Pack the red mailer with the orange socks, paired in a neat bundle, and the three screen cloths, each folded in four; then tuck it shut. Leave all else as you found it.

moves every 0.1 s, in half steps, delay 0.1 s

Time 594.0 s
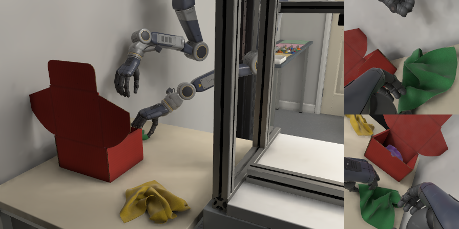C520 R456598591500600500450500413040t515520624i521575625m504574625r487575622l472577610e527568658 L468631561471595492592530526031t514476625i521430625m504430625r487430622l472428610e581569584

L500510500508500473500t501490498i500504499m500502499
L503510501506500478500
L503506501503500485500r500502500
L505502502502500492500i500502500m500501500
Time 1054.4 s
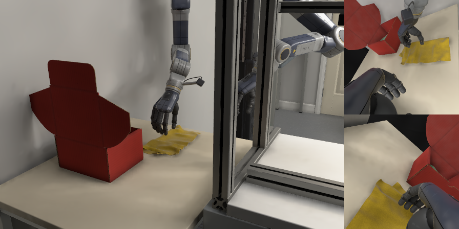C520 R495623551499600498450497413053t515513624i521581625m504581625r488581622l472584609e509571654 L558601537500600500598500520039t515480624i521426625m504426625r487425622l472424609e651551579

R503514505t500499500i500501500m500501500r500502500l501501500
R502514508t500493500i500507500m500507500r500507500l501504500
R502514508t500499500i500501500m500501500r500501500l500501500
R503514505502500499500t500492500i500507500m500508500r500507500l500506498
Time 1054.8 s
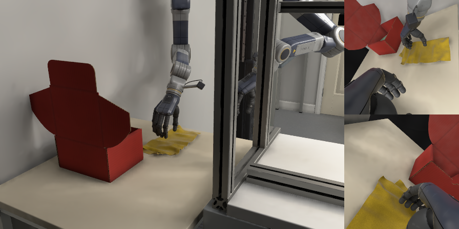C520 R495626552499600498450497413063t515508624i521586625m504586625r488587622l473588609e509571655 L558601537500600500598500520039t515480624i521426625m504426625r487425622l472424609e651551579

R503516505
R500516504l500504499
R499516503
R499516503
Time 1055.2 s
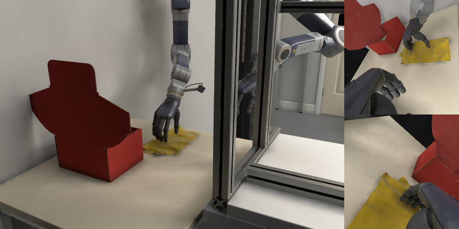C520 R496630552499600499451498413075t515502624i521591625m504592625r488592622l472594608e508571655 L558601537500600500598500520039t515480624i521426625m504426625r487425622l472424609e651551579

R501516502
R501514502
R501508502
R499504503
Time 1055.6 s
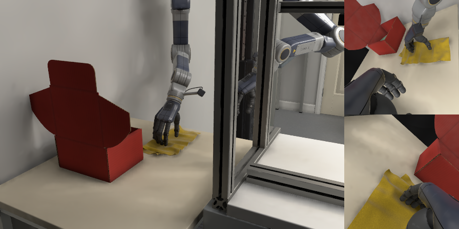C520 R496633552499600499451498413075t515502624i521591625m504592625r488592622l472593608e509571654 L558601537500600500598500520039t515480624i521426625m504426625r487425622l472424609e651551579

R499504503
R505504502
R515504498
R521504497t501501500
R521502497t502501500
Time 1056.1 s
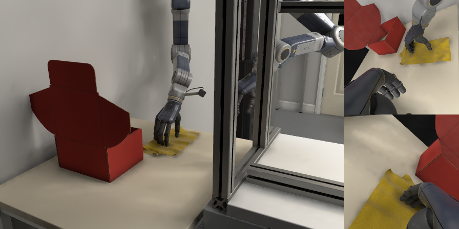C520 R497633552499600499450498413076t513501624i521591625m504592625r488592622l472593608e508571654 L558601537500600500598500520039t515480624i521426625m504426625r487425622l472424609e651551579

R521502497
R521502497t503501500m501499500
R521502497
R524502498
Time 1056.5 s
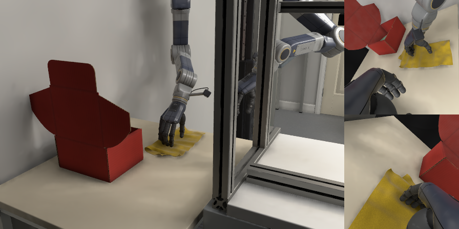C520 R502633550499600499451498413075t514502624i521591625m504592625r488592622l472593608e508571652 L558601537500600500598500520039t515480624i521426625m504426625r487425622l472424609e651551579

R524502498t502501501
R521502497
R521504497
R521504497t502501500
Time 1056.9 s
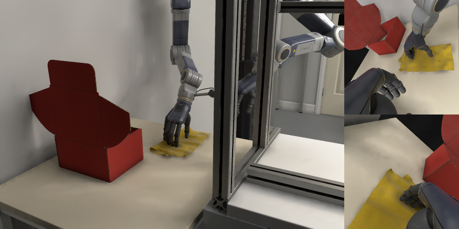C520 R506633549499600499450498413075t515502625i521591625m505592625r488592622l472593608e508572651 L558601537500600500598500520039t515480624i521426625m504426625r487425622l472424609e651551579

R516500500
R507494501
R501488502
R501484502t500499500m499500500
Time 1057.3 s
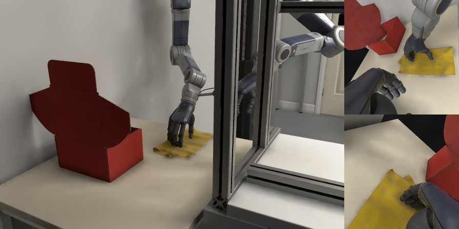C520 R510633549499600499450499413074t516503625i521591625m505592625r488592622l472593608e508572649 L558601537500600500598500520039t515480624i521426625m504426625r487425622l472424609e651551579

R500486504t499499500
R499486503t499501500i500498500m500498500r500499500l500499500 Lt500499500i500501500m500501500r500502500l501501500
R495488496499496503500t499504500m500499500r500498500l500496501 L493504508499498503500t500496500i500502500
R490490487499488503500t499500500i500499500r500500499l500497501 L485512518497494506500t500499500i500501500
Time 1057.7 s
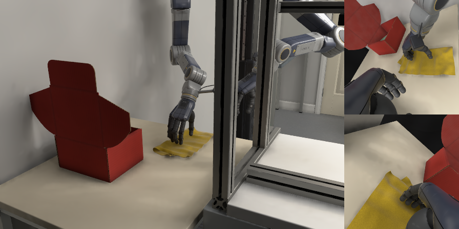C520 R510630549499600498451498413074t516502625i521591625m504591625r488592622l472593608e508572650 L558601537500600500598500520039t515480624i521426625m504426625r487425622l472424609e651551579

R487494482501482502500t499501500i500499500m500499500r500497500 L481516524496492509500t500498500i500502500m500501500r500502500l500502500
R485494481501482502500t500505500i500496500m500497500r500495500l500498501 L481516524496492509500t500501500i500501500m500501500l500501500
R486494483502482503500t500504500m500495500 L481516522496492509500t500498500i500501500r500503500l500503500
R487494482500482504500t500500499i500499500m500499500r500496500l500497500 L481516522496492509500t500500501i500501500m500501500r500501500l500501500
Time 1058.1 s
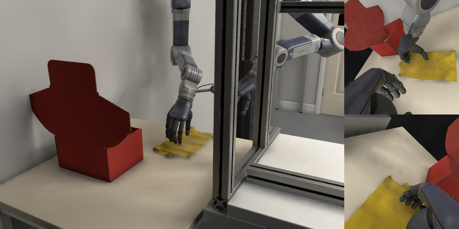C520 R507628545497600499461498408069t515505625i521589625m504589625r488589622l472590609e509572648 L555605541494600497597506525035t515478624i521428625m504427625r487428622l473425609e651552585

R487494482499482503500t500504500i500497500m500498500r500497500l500497500 L481516524496492509500t500499500r500503500l500503500
R486492480499480503500i500495500m500495500r500496500 L481516524496492509500t500494499i500504499m500503499r500503500l500504500
R486494483502480503500t500506500m500495500l500497500 L481518522497492511500t500496500i500504500m500505500r500503500
R486494483502482503500t500501500i500499500m500500501r500496500l500496500 L481518522497492511500t500497500i500501500m500501500r500503500l500503500
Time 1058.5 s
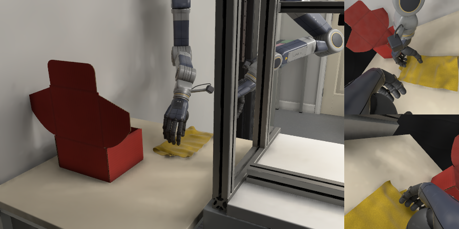C520 R504627540495600499474497403060t515509624i521584625m504585625r488584622l472586609e509572645 L550608546488599494594514531032t515476624i521430625m504429625r487431622l473429609e650553591

R487494482499482503500t500505500i500498500m500499500 L481516524496492509500t500501500m500500501r500501500l500501500
R487494482499482503500i500495500m500495500r500496500l500497500 L481516524496492509500t500499500i500501500m500501500r500503500l500503500
R487494482501482502500l500497500 L480516525496492509500t500495499i500503500
R487494482502482503500t500504500i500495500m500495500r500496500l500496500 L479516523496492509500t500496500i500504500m500505500r500504500l500504500
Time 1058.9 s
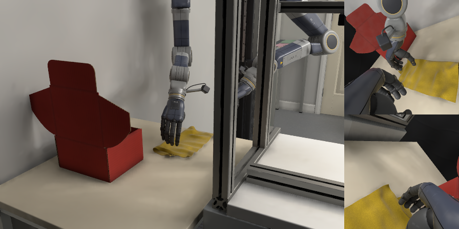C520 R501626536492600499488498401052t515514624i521580625m504582625r488579622l472581609e510572640 L546612550481598490591522536027t515474624i521431625m504431626r487434622l473432609e648554598

R486494483500482504500t499500500i500499500m500499500 L481518522496492509500t500496500i500505500m500505500r500502500l500502500
R486494483501482502500t500505500i500497500m500499500r500496500l500496500 L481518524497492511500t500501500i500501500m500501500r500503500l500503500
R487492482501482502500t500504500i500496500m500495500 L481516524497492511500t500495499i500503499m500501499
R487494482500482504500t500501500i500499500m500499500r500496500l500496500 L481516522496492509500t500497500i500504500m500505500r500503500l500503500
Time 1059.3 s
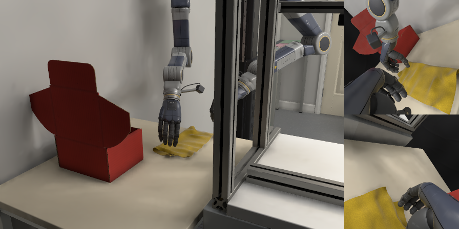C520 R498625531490600499502499400045t515517624i521576625m504578625r488575622l472577609e509572635 L541616554474596486586529541018t515469624i521436625m504436625r487437622l472435609e644556606

R487494482500482504500t500505499i500497499m500497499r500497500 L481516522496492509500m500505500
R487494482501482502500t500504500i500497500m500496500 L481518524496492509500t500501501i500501501m500501501
R491498489501486502500t500503500i500498500m500498500 L481518522498494505500t500497499i500501499m500500499
R498502497t500499500i500501500 L479520516499498503500t500501500i500501500m500501500
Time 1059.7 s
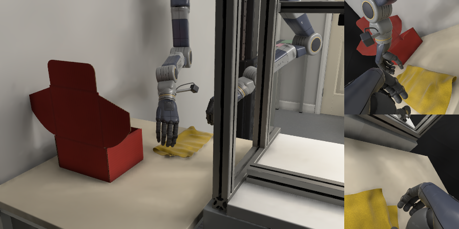C520 R495624527488599498516500401036t515522624i521572625m504574625r488571622l472573609e508571629 L536620559469593481581536545012t515467624i521440625m504440625r487440622l472438609e638556615

R501506502t500501500i500499500m500499500 L480522514t500497499i500503499m500502499
R501506502t500506499i500497500m500498500 L482522513t500494498i500504499m500503499
R501506502t500499500i500501500m499500500 L482522513t501490497i500505498m500503499
R499506503t500499500i500500501m500499500 L480522514
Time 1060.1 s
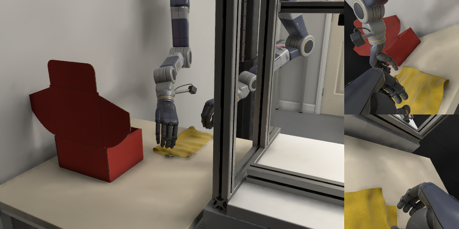C520 R495625526488599498519500402032t515524624i521571625m504572625r488571622l472573609e508571628 L532624562468593481580538546007t515464623i521442624m504441625r487440622l472438609e632558618

R499504503i500500501 L487514510
Ri500499500 L496504505t499509503i500495502m500498501
Lt499507503i500496502m500499501
Lt499507503m500498501
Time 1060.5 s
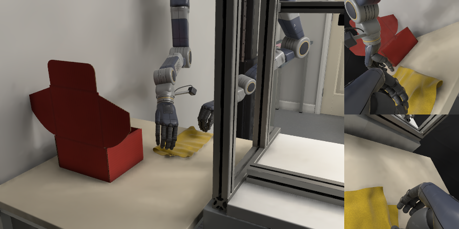C520 R495626527488599498519500402032t515523624i521570626m504571625r488571622l472573609e508571628 L529628563468593481581537546000t516459622i521444624m504443624r487440622l472438609e629560619

L501500502
hold
hold
R500504500500502500500 L501502502
R500510500 L501506502
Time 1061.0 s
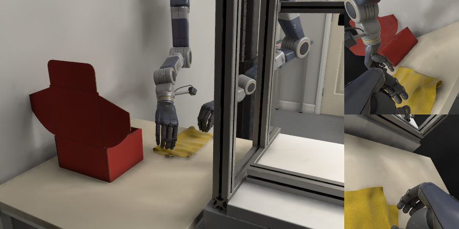C520 R495626527488599498519500402032t515523624i521570625m504571625r488571622l472573609e508571629 L529628563468593481581538546010t515466625i521441625m504441625r487440622l472438609e629560619

R498512501500504500500 L501510502
R499512503500504500500 L501512502
R498512501500504500500 L501512502
R498514501500504500500 L501510502
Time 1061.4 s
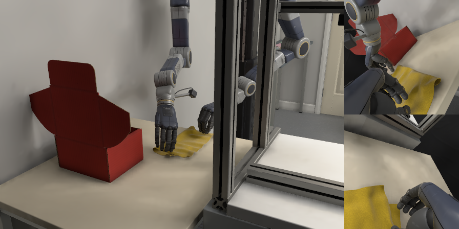C520 R495629526488599498516500401032t515523624i521570625m504571625r488571622l472573609e508571628 L529630563468593481581537546010t515466625i521441625m504441625r487440622l472438609e629560619

R498514501500504500500 L501512502
R499512503500504500500 L501512502
R501510502
R501508502 L501506502
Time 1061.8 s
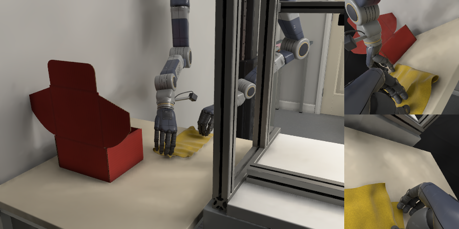C520 R494632526488599499513501401032t515523624i521570625m504571625r488571622l472573609e508570628 L529632563468593481580538546008t515464624i521441625m504441625r487440622l472438609e628561618

R500506500 Lt500503500
Rt500498500i500502500m500501500r500501500l500501500
R497504504500492500500 Lt500505501
R496504505500482500500t500498500i500504500m500502500r500502500l500502500e502498495
